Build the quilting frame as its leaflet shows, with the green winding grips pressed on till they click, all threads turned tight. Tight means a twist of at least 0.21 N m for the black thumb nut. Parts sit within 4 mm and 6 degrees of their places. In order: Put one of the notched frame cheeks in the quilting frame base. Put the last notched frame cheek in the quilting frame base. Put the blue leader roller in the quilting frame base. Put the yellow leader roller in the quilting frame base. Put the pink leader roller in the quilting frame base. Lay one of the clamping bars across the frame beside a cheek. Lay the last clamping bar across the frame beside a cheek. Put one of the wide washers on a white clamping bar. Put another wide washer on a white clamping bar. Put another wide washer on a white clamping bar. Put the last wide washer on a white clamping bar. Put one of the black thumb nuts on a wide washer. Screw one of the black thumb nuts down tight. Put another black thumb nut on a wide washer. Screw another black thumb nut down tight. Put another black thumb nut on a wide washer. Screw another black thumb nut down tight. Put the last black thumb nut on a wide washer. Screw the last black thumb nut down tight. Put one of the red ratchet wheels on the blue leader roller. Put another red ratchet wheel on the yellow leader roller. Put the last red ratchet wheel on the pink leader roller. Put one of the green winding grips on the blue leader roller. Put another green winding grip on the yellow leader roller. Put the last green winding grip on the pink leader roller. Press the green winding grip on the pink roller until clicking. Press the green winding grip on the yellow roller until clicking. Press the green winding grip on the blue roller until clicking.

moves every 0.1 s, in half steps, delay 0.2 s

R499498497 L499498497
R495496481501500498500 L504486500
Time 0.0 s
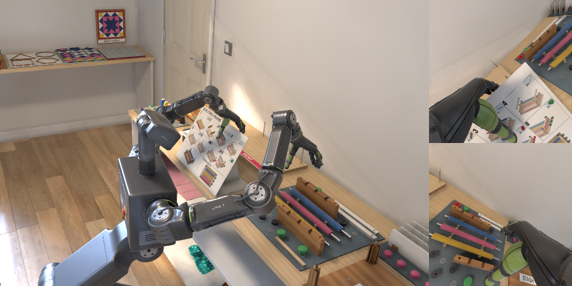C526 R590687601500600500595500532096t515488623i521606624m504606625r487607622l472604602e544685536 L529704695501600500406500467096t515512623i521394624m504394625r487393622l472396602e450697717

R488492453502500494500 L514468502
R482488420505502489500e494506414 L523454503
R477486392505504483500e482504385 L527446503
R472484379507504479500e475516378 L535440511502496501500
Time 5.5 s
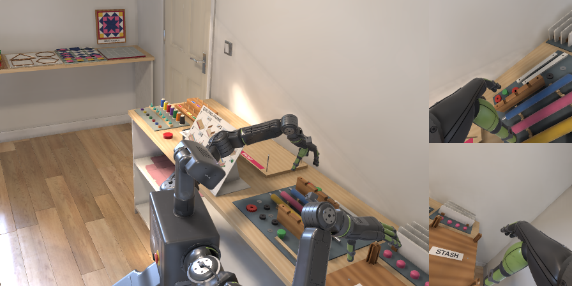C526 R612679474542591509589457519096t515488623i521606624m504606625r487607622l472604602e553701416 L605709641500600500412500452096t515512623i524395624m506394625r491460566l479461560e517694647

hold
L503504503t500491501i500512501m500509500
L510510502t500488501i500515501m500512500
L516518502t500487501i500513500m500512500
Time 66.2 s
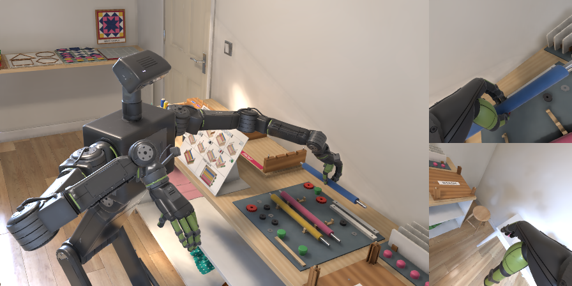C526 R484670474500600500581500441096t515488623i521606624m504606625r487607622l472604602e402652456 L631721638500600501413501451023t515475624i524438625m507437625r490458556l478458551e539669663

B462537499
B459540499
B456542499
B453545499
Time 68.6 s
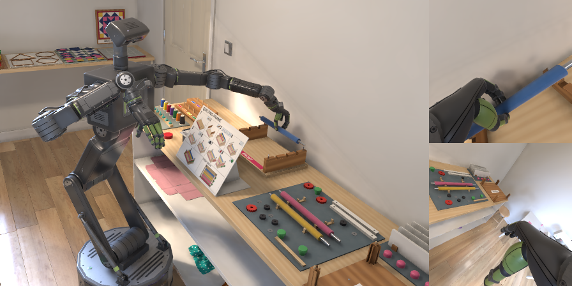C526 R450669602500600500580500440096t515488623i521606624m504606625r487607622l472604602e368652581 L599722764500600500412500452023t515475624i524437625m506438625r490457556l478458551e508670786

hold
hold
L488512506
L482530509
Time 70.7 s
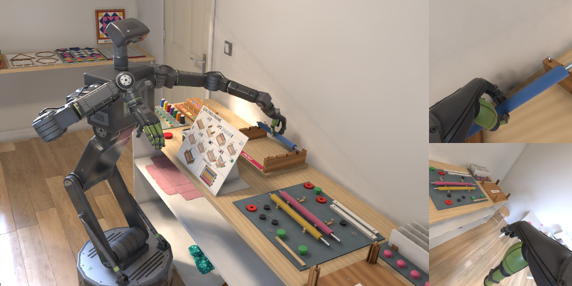C526 R450669601500600500580500440096t515488623i521606624m504606625r487607622l472604602e368652581 L596731766500600500413500451023t515475624i524438625m506438625r490457556l478458551e506673789

L498506501
L497506499
L497504499
L498504501
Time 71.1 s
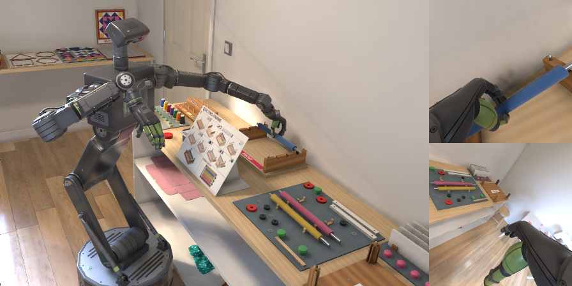C526 R450669601500600500580500440096t515488623i521606624m504606625r487607622l472604602e368652581 L596733766500600500413500451023t515475624i524438625m506438625r490457556l478458551e506673789

L496504502
L496504500
L497502499
L497504499
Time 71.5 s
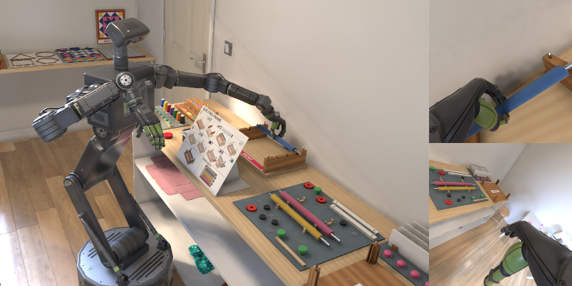C526 R450669601500600500580500440096t515488623i521606624m504606625r487607622l472604602e368652581 L596735766500600500413500451023t515475624i524438625m506438625r490457556l478458551e506674788

L497504499
L498504501
L497504499
hold
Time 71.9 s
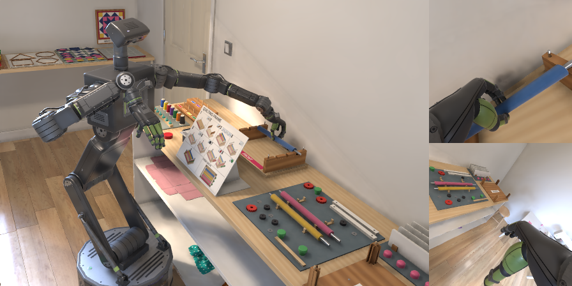C526 R450669601500600500580500440096t515488623i521606624m504606625r487607622l472604602e368652581 L596737766500600500413500451023t515475624i524438625m506438625r490457556l478458551e506675788

hold
L496496500
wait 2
Lt501491498i499504499m500505498
Lt500499500i500501500m500501500
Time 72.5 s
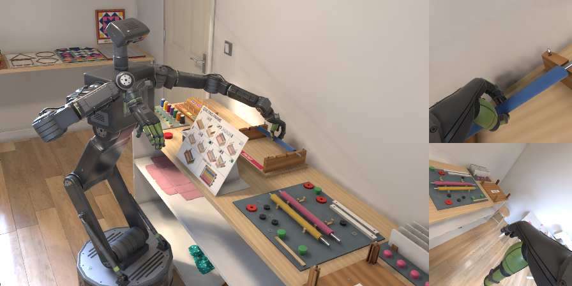C526 R450669601500600500580500440096t515488623i521606624m504606625r487607622l472604602e368652581 L596737766500600500413500451024t515476624i524437625m506437625r490457556l478458551e506675788

Lt500502500i500498500m500498500
Lt500504500i500496500m500496500
L497498499t500505500i500492500m500492500r500501502l500501501
Lm500492500r500500504l501502503
Lt500499500m500495500r500501504l501502505
Lr500502507
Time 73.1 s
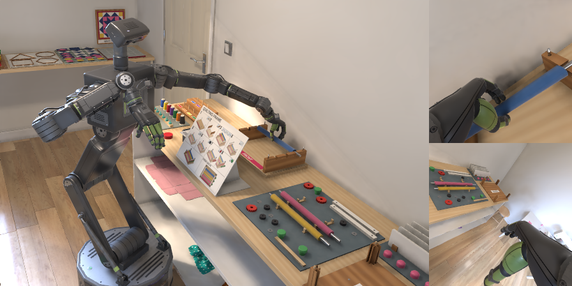C526 R450669601500600500580500440096t515488623i521606624m504606625r487607622l472604602e368652581 L596737766500600500413500451036t515481625i524430626m506430625r490458558l478459552e506675788

hold
Lr500501505l500500502
Lr500500502
Ll500500502
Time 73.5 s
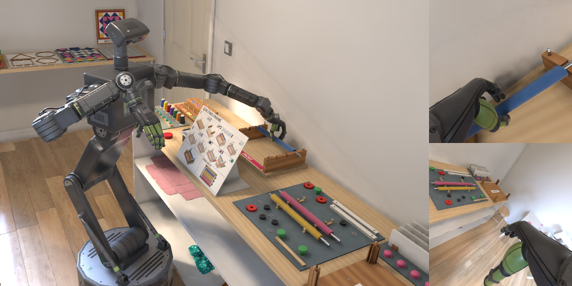C526 R450670601500600500580500440096t515488623i521606624m504606625r487607622l472604602e368652581 L596737766500600500413500451035t515478625i524429626m506428625r490460565l479461556e506675788

Ll500500502
L498488501t500501500i499498500m500499500
L498468501
L500452500
L499444498t500501500l501500501
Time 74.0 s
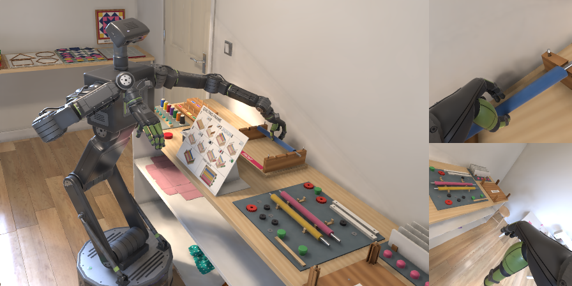C526 R450670601500600500580500440096t515488623i521606624m504606625r487607622l472604602e368652581 L596736766500600500413500451036t515478625i524428626m506428625r490460566l478461559e506675788

L495442482
L490444449
L485452418e518484469
L483458401
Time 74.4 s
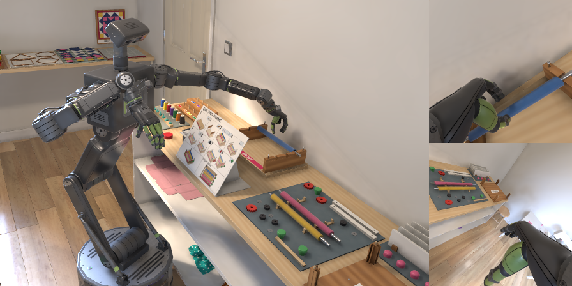C526 R450669601500600500580500440096t515488623i521606624m504606625r487607622l472604602e368652581 L595723761500600500413500451038t515479625i523427626m506427625r490460566l479461560e507671788

L484460398
L485456404
L486458420
L487470439
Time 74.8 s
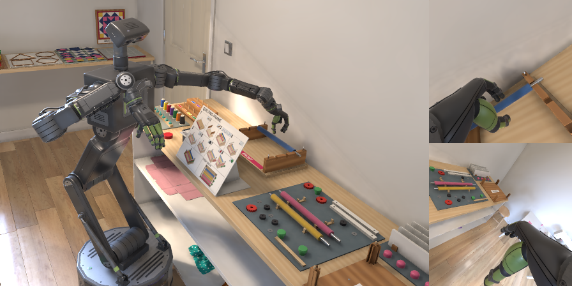C526 R450670601500600500580500440096t515488623i521606624m504606625r487607622l472604602e368652581 L593716742500600500413500451038t515479625i523427626m506427625r490460566l479461560e510669781

L490484462
R498498501 L494492483
hold
hold
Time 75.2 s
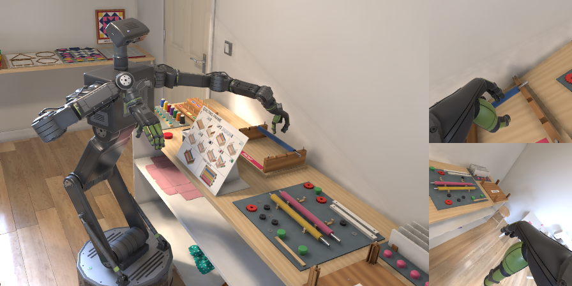C526 R450670601500600500580500440096t515488623i521606624m504606625r487607622l472604602e368652581 L591710730500600500413500451038t515479625i523427626m506427625r490460566l479461560e513668772

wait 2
B501498500
B505493500
B512485501
B519477501
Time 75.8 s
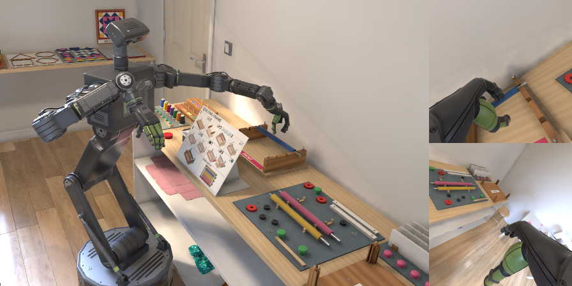C526 R450669600500600499580500440096t515488623i521606624m504606625r487607622l472604602e368652580 L591711730500600500413500451038t515479625i523427626m506427625r490460566l479461560e513668770

B524469501
B529462502
B534457503
B538453502
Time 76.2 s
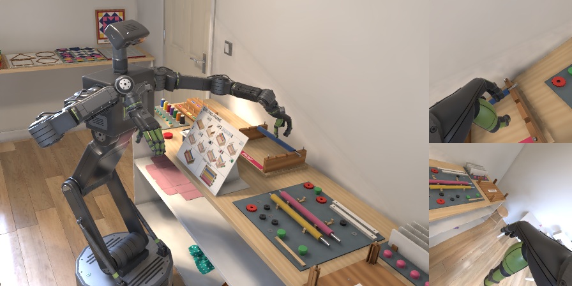C526 R452670584500600500580500441096t515488623i521606624m504606625r487607622l472604602e370652563 L593711714500600500413500451038t515479625i523427626m506427625r490460566l479461560e515668754

B540449502
B541447503
B541447503
B541448502
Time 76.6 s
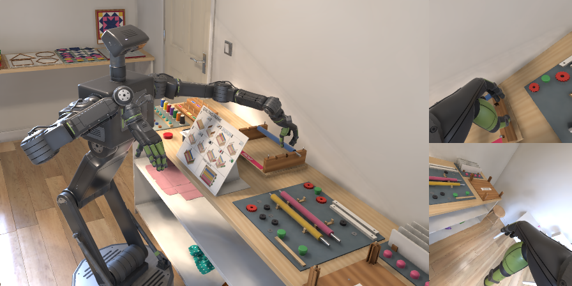C526 R457670557500600500581500441096t515488623i521606624m504606625r487607622l472604602e375652536 L596711688500600500413500450038t515479625i523427626m506427625r490460566l479461560e518668728

B539450502
B536453502
B533458502
B529464502
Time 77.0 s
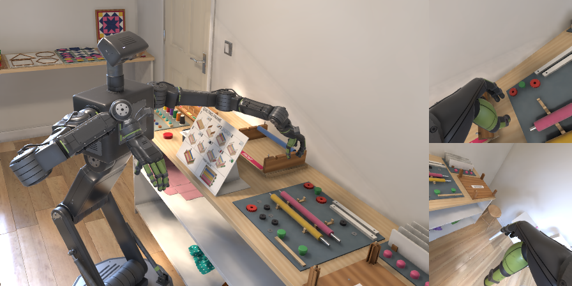C526 R460670529500600500581500442096t515488623i521606624m504606625r487607622l472604602e379652508 L599711661500600500414500450038t515479625i523427626m506427625r490460566l479461560e521668701

B523470502
B517477501
B511486501
B505494500
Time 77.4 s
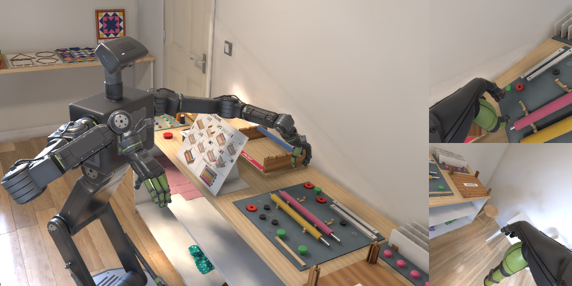C526 R463670512500600500582500442096t515488623i521606624m504606625r487607622l472604602e382652491 L601711645500600500414500449038t515479625i523427626m506427625r490460566l479461560e522668685

hold
hold
hold
hold
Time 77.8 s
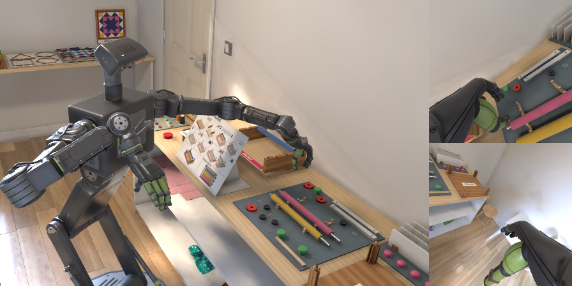C526 R463669511500600500582500442096t515488623i521606624m504606625r487607622l472604602e383652489 L601711644500600500414500449038t515479625i523427626m506427625r490460566l479461560e523668683

hold
L496514482501500497500
L492532469502500495500
L488552452506502490500
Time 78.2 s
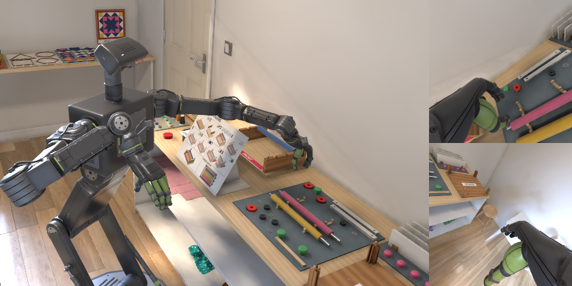C526 R464670510500600500582500442096t515488623i521606624m504606625r487607622l472604602e383652489 L602712642501600500414501449038t515479625i523427626m506427625r490460566l479461560e523668682

L488566442508502485500
L484576430512502479500
L484576425515502475500
L485572427515502475500
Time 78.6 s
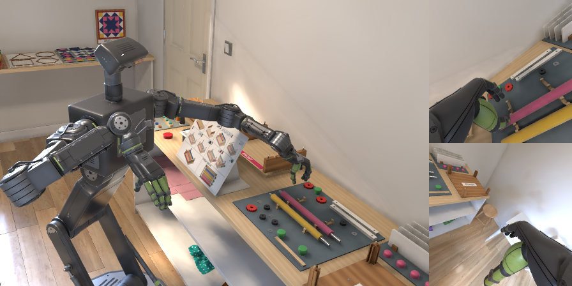C526 R463670511500600500582500442096t515488623i521606624m504606625r487607622l472604602e383652489 L600726630512599507414513451038t515479625i523427626m506427625r490460566l479461560e523676674

L487568435512502479500e492538424
L492556455508500485500e490526438
L496542478504500489500
L497522493
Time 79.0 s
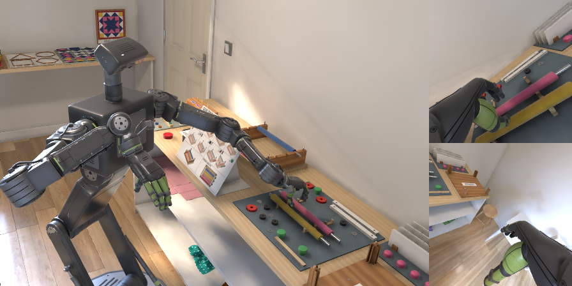C526 R463670510500600500582500442096t515488623i521606624m504606625r487607622l472604602e383652489 L598741616526595516417531454038t515479625i523427626m506427625r490460566l479461560e522684659

hold
hold
hold
hold
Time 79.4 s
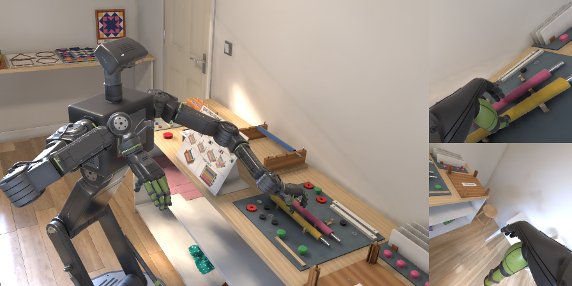C526 R463670511500600500582500442096t515488623i521606624m504606625r487607622l472604602e382652489 L598744615529594516418533454038t515479625i523427626m506427625r490460566l479461560e521686657

hold
L500498504
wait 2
L497498504
hold
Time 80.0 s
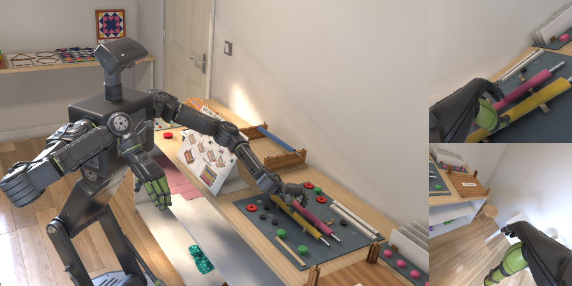C526 R463670510500600500582500442096t515488623i521606624m504606625r487607622l472604602e382652489 L598744616528594516418533454038t515479625i523427626m506427625r490460566l479461560e521686657

hold
L497512504
L496526506500502500500
L498532505
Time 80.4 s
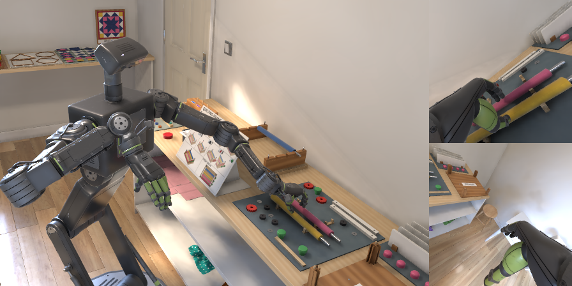C526 R463670510500600500582500442096t515488623i521606624m504606625r487607622l472604602e382652489 L598745616528594516418533454038t515479625i523427626m506427625r490460566l479461560e521686657

L500528504
L498524501
L498520501
hold
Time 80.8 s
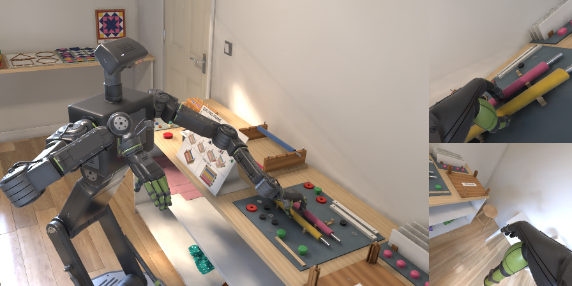C526 R463670510500600500582500442096t515488623i521606624m504606625r487607622l472604602e382652489 L598751616529594516417533455038t515479625i523427626m506427625r490460566l479461560e520690656

L497502504
hold
hold
Lt500494500i500506500m500505500
hold
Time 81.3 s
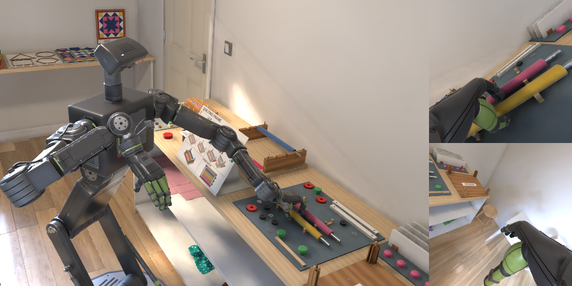C526 R463670510500600500582500442096t515488623i521606624m504606625r487607622l472604602e382652489 L598753616529594516417533455038t515479625i523427626m506427625r490460566l479461560e519690655

Li500506500m500505500
Lt500495500i500506500m500505500
Lt500500499i500506500m500505500
Li500504500m500505500
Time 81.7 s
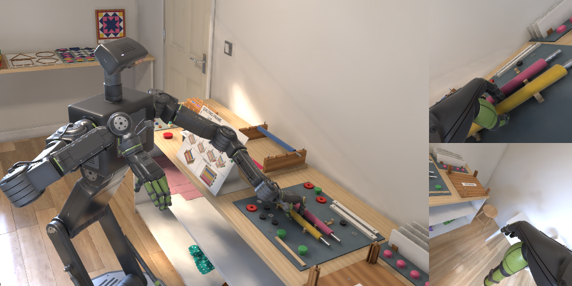C526 R463670510500600500582500442096t515488623i521606624m504606625r487607622l472604602e382652489 L598753616529594516417533455026t515474625i523433626m506433625r490460566l479461560e519690655

Lt500495499i500502499m500501499
Lt501487498i500503499m500502499r500500498l500500498
Lt501482496i499506498m500504498r500500497
Li499507498m499506498l501500497
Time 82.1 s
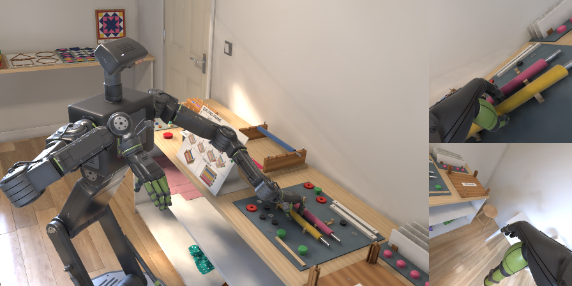C526 R463670510500600500582500442096t515488623i521606624m504606625r487607622l472604602e382652489 L598753616529594516417533455025t515475624i524436626m506435625r490460566l479461560e519690655

Lt501484496i499509497m499507497r500500497
Lr500500497l501500498
Ll500500498
Li499508498r500500497l500500498
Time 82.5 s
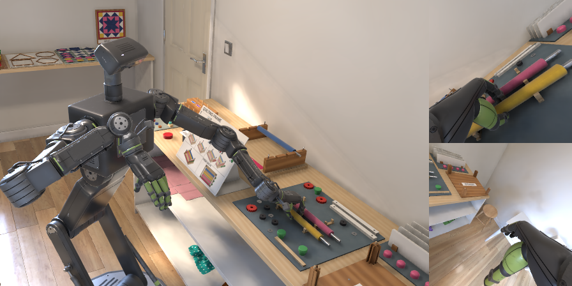C526 R463670510500600500582500442096t515488623i521606624m504606625r487607622l472604602e382652489 L598753616529594516417533455023t515473624i524435625m506435625r490460562l479461556e519690655

hold
L499494503r500499497l500499498
L499474503
L499450503
L499432503498500501500r500499498l500499498
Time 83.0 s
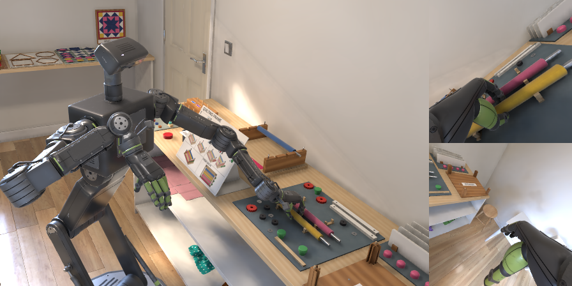C526 R464670510500600500582500442096t515488623i521606624m504606625r487607622l472604602e382652489 L598752616528594516417533455023t515473624i524435626m506435625r490460558l479460553e520690656

L500420509496500506500e516460528
L500408529492498515500e516448548
L500398551485498525500r499498499l500499499e515444564
L501394562482498533500e509446565
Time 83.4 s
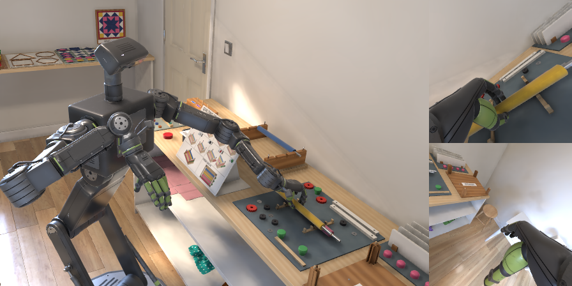C526 R463670510500600500582500442096t515488623i521606624m504606625r487607622l472604602e382652489 L598735619524596513416527453023t515473624i524435626m506435625r490459556l478459551e523681664

L502398561481498534500e506448550
L501420548487498524500e501460535
L499444536493498512500e502474519
L497470517
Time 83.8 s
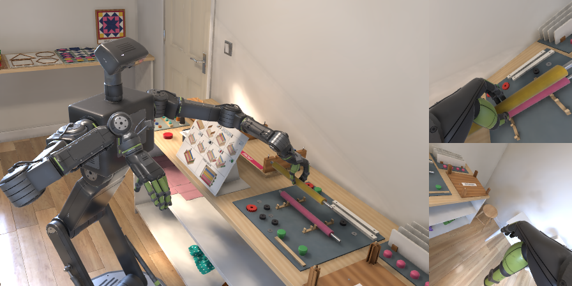C526 R463670511500600500582500442096t515488623i521606624m504606625r487607622l472604602e382652489 L598717630504600501413504450023t515473624i524435626m506435625r490457556l478458551e524673674

hold
hold
hold
B499501500
B496505500
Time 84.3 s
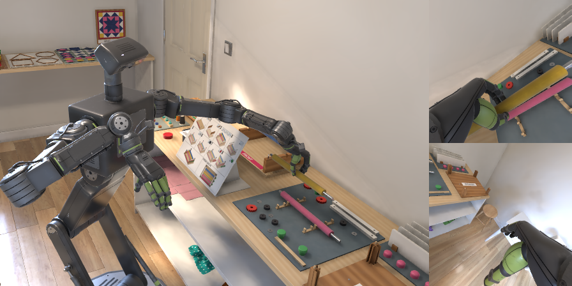C526 R464670511500600500582500442096t515488623i521606624m504606625r487607622l472604602e383652489 L597712633500600500414500450023t515473624i524435626m506435625r490457556l478458551e524669678

B491511500
B484519499
B478528499
B472535499
